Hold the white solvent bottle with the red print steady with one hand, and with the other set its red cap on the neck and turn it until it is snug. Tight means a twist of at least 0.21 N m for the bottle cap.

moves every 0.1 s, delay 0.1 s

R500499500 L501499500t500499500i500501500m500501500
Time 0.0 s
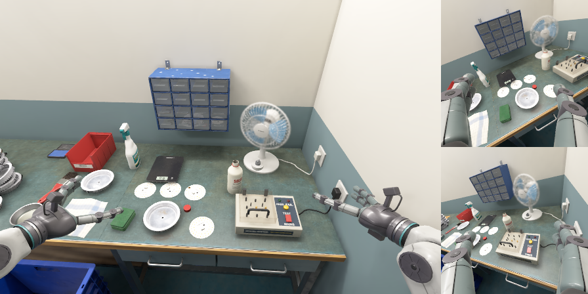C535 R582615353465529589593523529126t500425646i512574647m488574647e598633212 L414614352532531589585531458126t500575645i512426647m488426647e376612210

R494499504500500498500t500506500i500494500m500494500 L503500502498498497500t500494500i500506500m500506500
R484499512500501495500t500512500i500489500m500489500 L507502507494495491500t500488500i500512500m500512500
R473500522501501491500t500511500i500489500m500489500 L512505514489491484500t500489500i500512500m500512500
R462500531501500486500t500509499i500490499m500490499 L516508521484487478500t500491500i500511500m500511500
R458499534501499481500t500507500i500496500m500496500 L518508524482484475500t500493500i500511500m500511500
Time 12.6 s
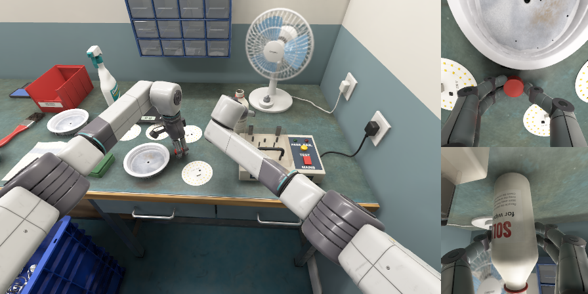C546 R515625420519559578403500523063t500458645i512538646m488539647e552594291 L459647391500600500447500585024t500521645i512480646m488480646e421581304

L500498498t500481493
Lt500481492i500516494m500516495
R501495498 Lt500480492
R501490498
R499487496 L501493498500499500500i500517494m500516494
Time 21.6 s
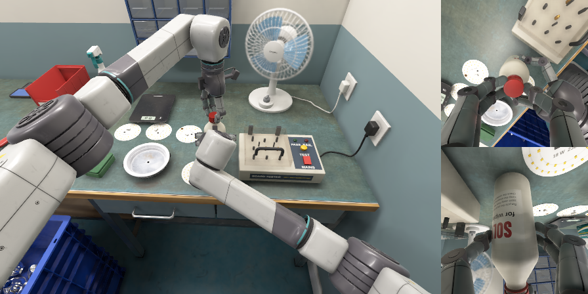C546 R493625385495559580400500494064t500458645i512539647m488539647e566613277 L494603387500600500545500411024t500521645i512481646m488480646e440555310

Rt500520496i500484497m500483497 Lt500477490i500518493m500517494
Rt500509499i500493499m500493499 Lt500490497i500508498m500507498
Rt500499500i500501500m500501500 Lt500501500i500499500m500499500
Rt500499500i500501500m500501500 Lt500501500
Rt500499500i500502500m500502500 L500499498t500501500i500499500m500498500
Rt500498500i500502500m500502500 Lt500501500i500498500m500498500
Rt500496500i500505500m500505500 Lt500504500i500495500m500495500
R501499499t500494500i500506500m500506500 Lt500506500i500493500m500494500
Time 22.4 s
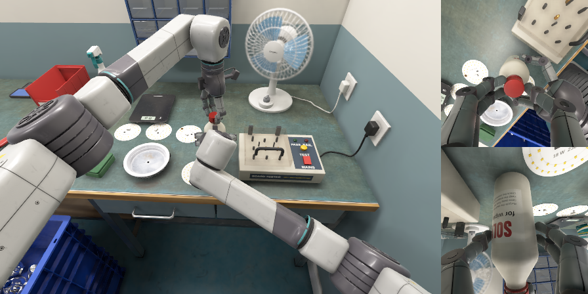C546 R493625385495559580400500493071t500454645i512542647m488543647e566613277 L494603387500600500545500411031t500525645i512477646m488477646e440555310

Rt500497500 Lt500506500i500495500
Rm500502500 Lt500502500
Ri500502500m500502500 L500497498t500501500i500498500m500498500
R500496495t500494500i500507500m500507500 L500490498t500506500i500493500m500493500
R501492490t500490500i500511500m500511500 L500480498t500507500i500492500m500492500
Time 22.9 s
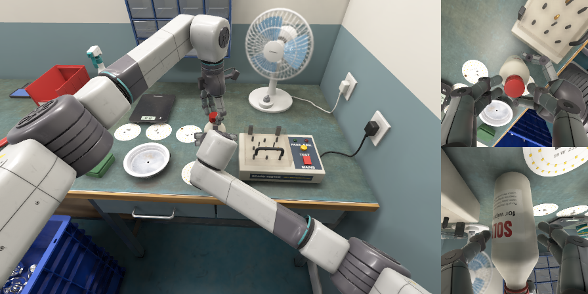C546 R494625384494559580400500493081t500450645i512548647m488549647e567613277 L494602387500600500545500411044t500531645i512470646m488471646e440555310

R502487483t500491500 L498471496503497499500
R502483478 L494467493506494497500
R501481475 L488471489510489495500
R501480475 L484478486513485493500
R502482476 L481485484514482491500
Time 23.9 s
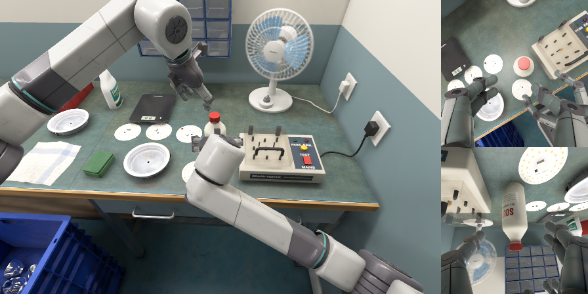C546 R495609362494559580400500493099t500441645i512557647m488558647e572618272 L481582377516589542582512444055t500537645i512464646m488464646e396561301

R502489487 L490492490507490491500
R502491490 L493494493505493494500
R502494493 L496496496503496496500
hold
L501499498500500500500
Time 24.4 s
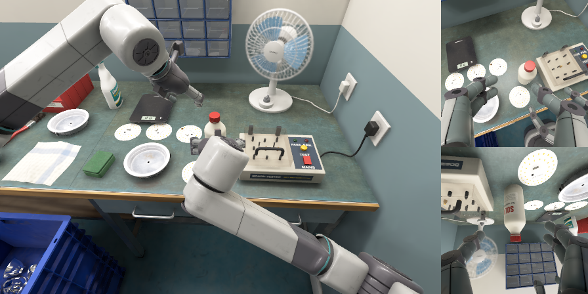C546 R496605357494559580400500493099t500441645i512557647m488558647e572618272 L476580373520582554590506458055t500537645i512464646m488464646e389563296

hold
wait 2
L501498499
L502498499
hold
hold
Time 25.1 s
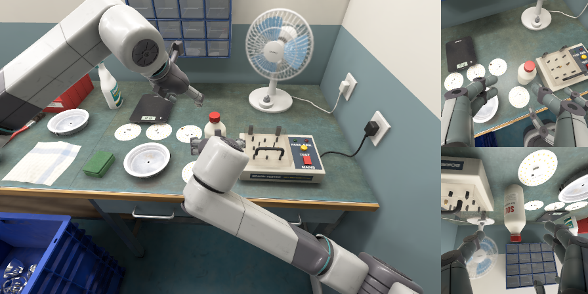C546 R496605357495559580400500493099t500441645i512557647m488558647e572618272 L476580373520582554590506457055t500537645i512464646m488464646e389563296

hold
hold
L501498499
hold
hold
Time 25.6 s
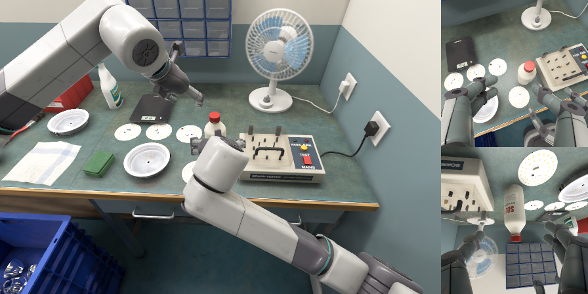C546 R496605357495559580400500493099t500441645i512557647m488558647e572618272 L476580373520582554590506457055t500537645i512464646m488464646e389563296

hold
hold
hold
hold
hold
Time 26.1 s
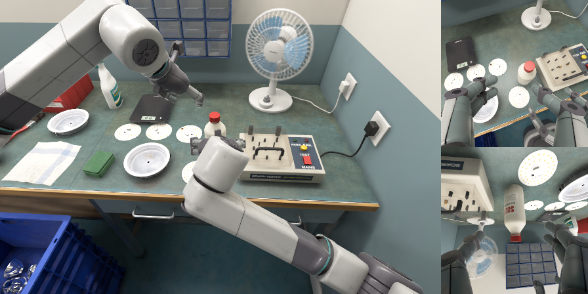C546 R496605357495559580400500493099t500441645i512557647m488558647e572618272 L476580373520582554590506457055t500537645i512464646m488464646e389563296

done
